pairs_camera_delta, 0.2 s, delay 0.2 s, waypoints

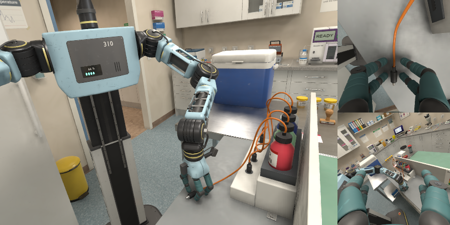R -229 -159 253, 88 3 48, 34 67 -66, 112, tips 19 -66 131, 19 66 131, -19 66 131, -19 -66 131. L 92 253 633, 13 92 38, 51 27 -82, 25, tips 19 21 131, 19 -21 131, -19 -20 131, -19 20 131. Base. Camera 491, -10 -92 -37

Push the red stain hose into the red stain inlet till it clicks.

R: position x=+0 y=+0 z=+0 rotation rx=-0.1 ry=+0.0 rz=+0.0 | L: position x=+0 y=+4 z=+2 rotation rx=+0.1 ry=+0.1 rz=+0.0 grip=-12 thumb thumb_x=+0 thumb_y=-8 thumb_z=+0 index index_x=+0 index_y=+6 index_z=+0 middle middle_x=+0 middle_y=+5 middle_z=+0 ring ring_x=+0 ring_y=-7 ring_z=+0 | base forward=+0 left=+0 turn_left=+0.0
